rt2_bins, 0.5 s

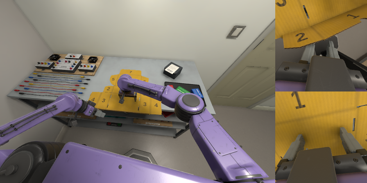R 488 166 866, 11 1 -99, 11 -99 0, 93. L 321 299 899, 20 -43 -88, -39 -86 33, 33. Base. Head 13 53. Camera 119 15 1475, 59 13 -80, 22 -98 0

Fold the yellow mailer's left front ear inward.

0 128 127 128 128 128 128 1 156 126 127 164 120 65 0 128 128 128 128 128
